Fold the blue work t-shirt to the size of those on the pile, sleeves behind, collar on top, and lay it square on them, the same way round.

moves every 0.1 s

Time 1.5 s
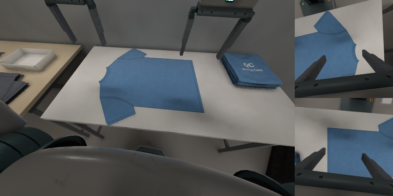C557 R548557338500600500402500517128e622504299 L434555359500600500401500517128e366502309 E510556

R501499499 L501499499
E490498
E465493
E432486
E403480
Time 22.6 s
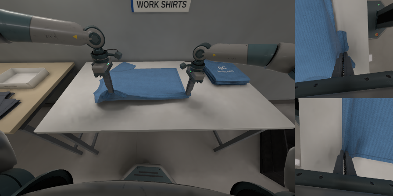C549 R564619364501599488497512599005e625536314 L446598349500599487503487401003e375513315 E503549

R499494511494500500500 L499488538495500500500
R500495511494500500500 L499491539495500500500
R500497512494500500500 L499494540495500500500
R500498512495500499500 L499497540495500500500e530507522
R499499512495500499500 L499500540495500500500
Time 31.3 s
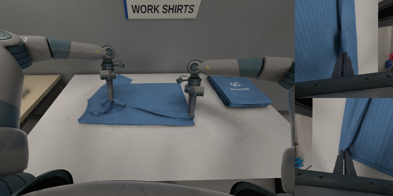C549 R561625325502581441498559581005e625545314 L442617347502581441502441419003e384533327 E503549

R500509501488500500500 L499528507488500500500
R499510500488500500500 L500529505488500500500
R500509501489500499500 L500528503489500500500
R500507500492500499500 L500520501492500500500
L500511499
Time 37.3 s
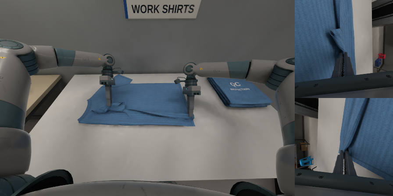C549 R561626325502573432498568573005e620549318 L439621340502573431502431427003e384539328 E503549

R501485492505500501500 L506459481504500500500
R500486491504500501500 L506461476503500500500
R500487489504500501500 L506464472503500500500
R500488487504500500500 L505467468503500500500
R500490486505500500500 L504471465503500500500
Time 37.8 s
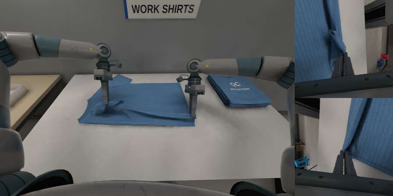C549 R561621321502577436498564577005e625544315 L441606331502576436502436424003e378528322 E503549

R500491485505500500500 L502475462503500500500
R501492485505500500500 L501479459503500500500e483484482
R501494484505500500500 L501484457504500500500
R500496483505500500500 L502489456504500500500
R500498483505500500500 L501494455
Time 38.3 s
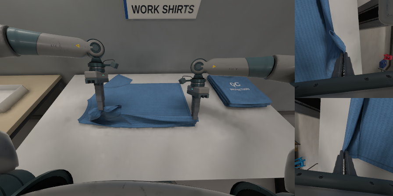C549 R561618316502581442497558581005e629542311 L442598316502580440503440420003e370522315 E503549

R500499483504500500500 L501499454
R500501483504500501500e509495491 L501504455499500500500e489501490
R501502482504500501500e509496491 L501509455498500500500e491504493
R501504483505500500500 L501514456497500500500e493507496
R501506483505500500500 L501519457e494511498
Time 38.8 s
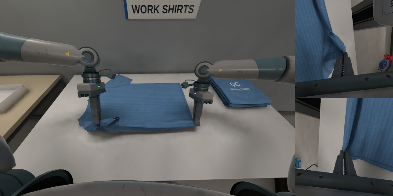C549 R561619309502585447497553585005e633540307 L443600298501580440503440420003e365522310 E503549

R500507485505500500500 L501524460497500500500e497514502
R500509486505500500500 L501528463
R500510487505500500500 L501532466498500499500
R500512488505500500500 L501536469498500499500
R501512489505500500500 L501539474498500499500
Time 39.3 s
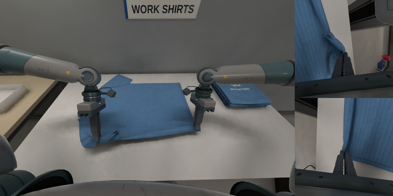C549 R561623304502588453497547588005e636541304 L443612284502578437502437422003e364529311 E503549

R500513491505500501500 L501541478498500500500e505525512
R500511493 L501535483
R500508496 L500523489499500500500
R500504498501500500500
hold
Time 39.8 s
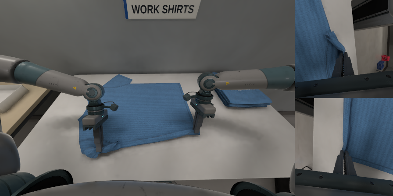C549 R561627302501590457497543590005e637543303 L443624278502577436502436424003e366537315 E503549

hold
R500499499
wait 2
R500493502498500500500 L500486505
R500487505496500500500 L500473511501500500500
R500484507495500500500 L500466518
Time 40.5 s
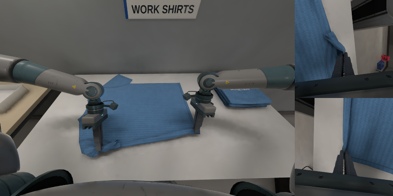C549 R561625303501590456497544590005e637542303 L443621279502577436502436423003e365535314 E503549

R500486508495500500500 L500467522501500500500
R500488509495500500500 L499471525501500500500
R499490511495500500500 L499475528e501483497
R500491512495500499500 L499478531501500500500
R500492513496500499500 L499481533
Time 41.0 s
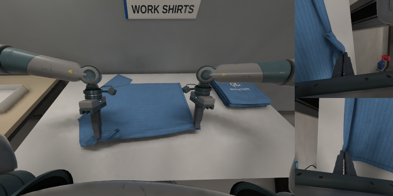C549 R561621307501586450497551586005e635541306 L443610290502578437502437422003e365528312 E503549

R500493513496500500500 L500484536501500500500
R500494514496500500500 L499488537
R499496514496500500500 L499491538
R500498515495500500500e488500511 L499495538e513497511
R499500515495500500500 L499499538499500500500
